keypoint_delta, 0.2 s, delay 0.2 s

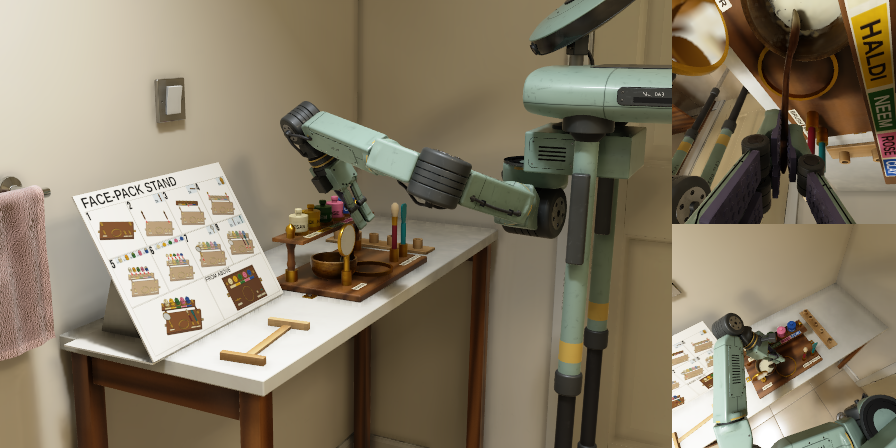R 54 387 1786, 50 84 18, -54 14 83, 4. Base. Camera 1324, 0 22 98, 100 0 0

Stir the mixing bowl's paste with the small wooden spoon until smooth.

R500500501459519522468508517 B500500500
